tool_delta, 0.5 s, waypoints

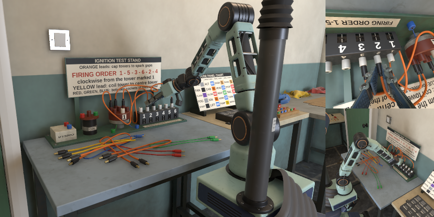R -62 268 1260, -71 53 46, -55 0 -84, 13. Base. Camera 387, 0 23 97, 100 -2 0

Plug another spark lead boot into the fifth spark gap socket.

R500500500500499500515 B500500500
